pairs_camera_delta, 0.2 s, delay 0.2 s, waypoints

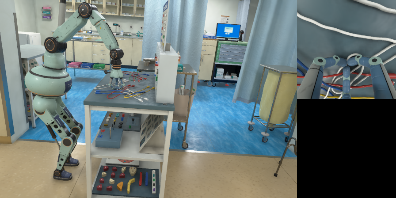R -229 -68 1602, -5 94 32, 81 -15 56, 6, tips 0 -7 132, 10 6 132, -13 7 131. Base. Camera 1336, 7 -94 -33

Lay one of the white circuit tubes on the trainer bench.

position x=-1 y=-5 z=-2 rotation rx=+0.1 ry=-0.2 rz=+0.6 grip=-6 thumb thumb_x=+0 thumb_y=+6 thumb_z=-3 index index_x=-9 index_y=-5 index_z=-5 middle middle_x=+6 middle_y=-4 middle_z=-3 | base forward=+0 left=+0 turn_left=+0.0
